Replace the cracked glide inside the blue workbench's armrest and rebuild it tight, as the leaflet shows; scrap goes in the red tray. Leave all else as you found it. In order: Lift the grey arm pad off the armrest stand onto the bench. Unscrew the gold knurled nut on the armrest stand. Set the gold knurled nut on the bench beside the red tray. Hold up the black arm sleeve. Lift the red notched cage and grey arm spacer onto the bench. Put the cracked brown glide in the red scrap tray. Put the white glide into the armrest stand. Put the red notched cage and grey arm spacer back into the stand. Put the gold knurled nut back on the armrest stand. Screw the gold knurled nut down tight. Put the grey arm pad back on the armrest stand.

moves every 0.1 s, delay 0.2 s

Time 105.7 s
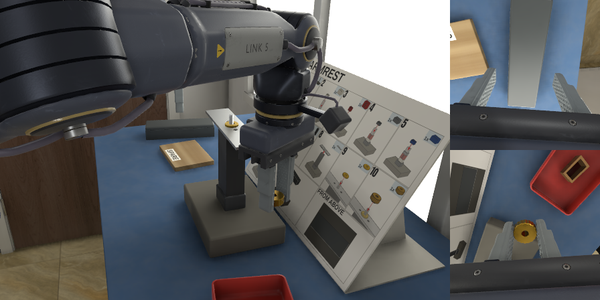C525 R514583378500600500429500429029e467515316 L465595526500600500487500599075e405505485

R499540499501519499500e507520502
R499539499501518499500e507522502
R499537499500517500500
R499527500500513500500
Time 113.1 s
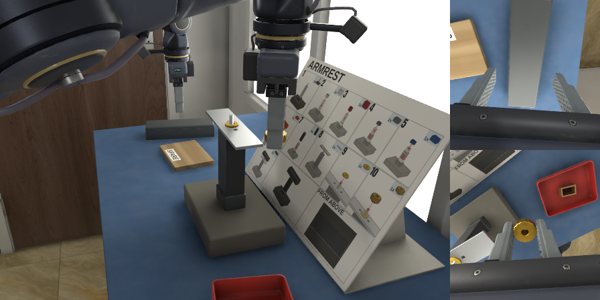C525 R513557381500600500486500401029e464506320 L465595526500600500487500599075e405505485

R490495524500481500500e504506519
R489497526500481500500
R488498528500481500500
R488498527501481500500
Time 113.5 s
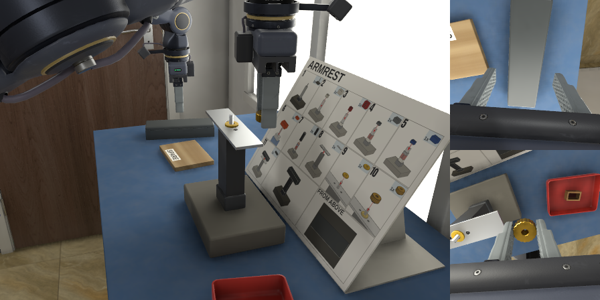C525 R511553388500600500512500401029e464506326 L465595526500600500487500599075e405505485

R488498528501481500500
R489498527500481500500
R489498528500481500500
R489498527500481500500
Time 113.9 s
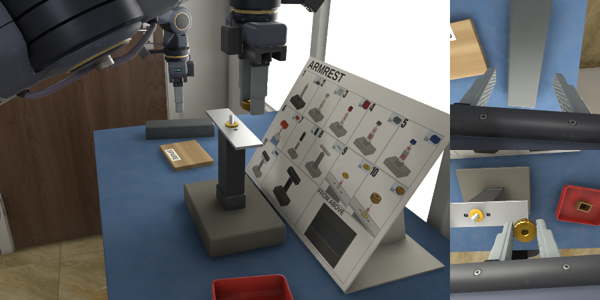C525 R506552400500600500538500408029e465507335 L465595526500600500487500599075e405505485

R488498527501481500500
R489498525501482499500
R491498520500486499500
R494499514500490500500e499507517
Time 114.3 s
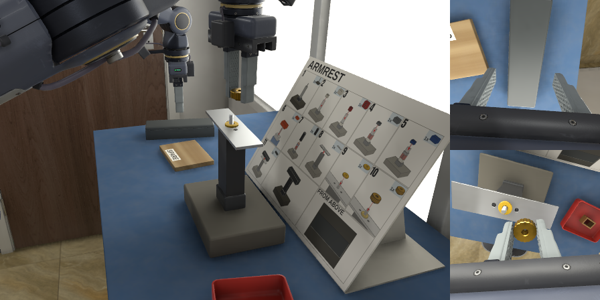C525 R502552412500600500562500421029e464508345 L465595526500600500487500599075e405505485

R497499507
R498500501500498500500
hold
hold
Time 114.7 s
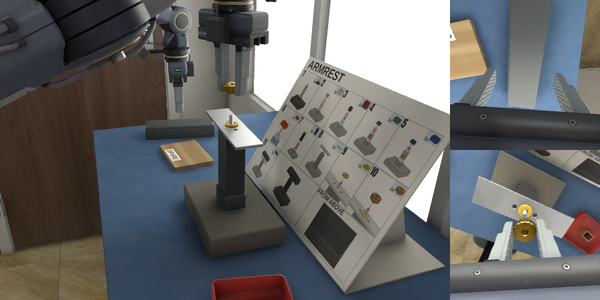C525 R499552419500600500573500432029e463510351 L465595526500600500487500599075e405505485

hold
hold
R500498498
hold
hold
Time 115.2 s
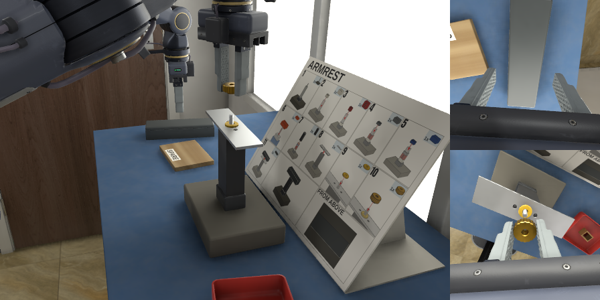C525 R499552419500600500573500432029e463510351 L465595526500600500487500599075e405505485

hold
R499507499
R498515499
R499521498
R499522498
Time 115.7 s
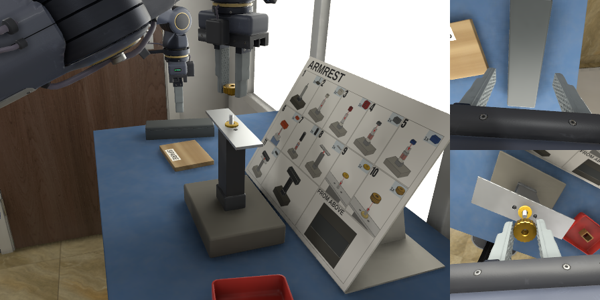C525 R499553419500600500573500432029e464510351 L465595526500600500487500599075e405505485

R499518498
R499512499
R499506499
hold
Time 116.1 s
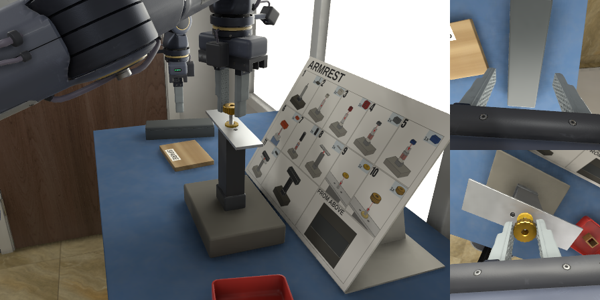C525 R499561419500600500573500432029e465513349 L465595526500600500487500599075e405505485

hold
R499503498
R499506498501504500500
R499506498500523500500
R499502498500544500500e500501502
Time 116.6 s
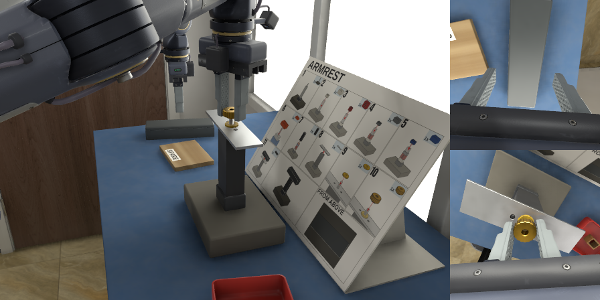C525 R499563419500600500573500432029e466514348 L465595526500600500487500599075e405505485

R499502498500556500500
R499502499500559500500
R499502499500560500500
R499502499500561500500e499498502
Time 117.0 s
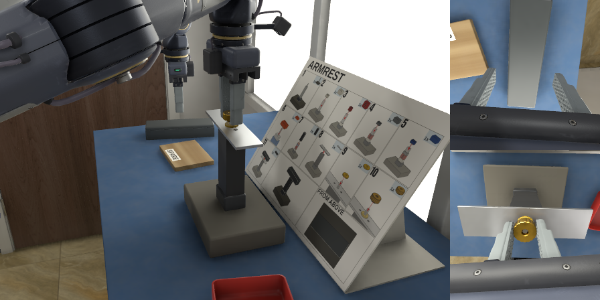C525 R499564419500600500531500405029e466513348 L465595526500600500487500599075e405505485

R499502499500561500500
R499502499500560500500
R499502499500561500500
R499502499500561500500e497497502
